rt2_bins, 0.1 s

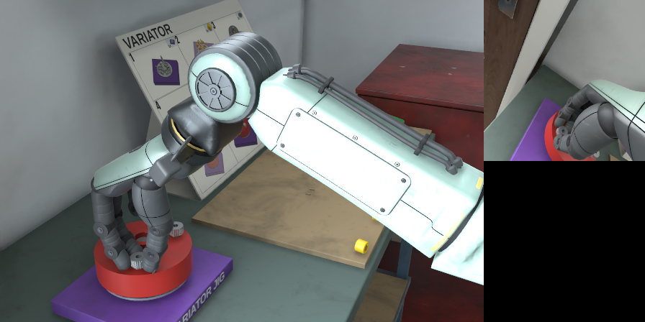R 609 27 892, 0 0 -100, 100 -4 0, 11, tips 19 41 149, 31 71 150, 8 73 150, -14 48 79. Camera 237 451 1278, 44 -79 -43, -88 -48 0

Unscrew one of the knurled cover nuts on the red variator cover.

0 128 127 128 129 129 149 255 128 127 128 128 128 128 128 129 128 128 128 128
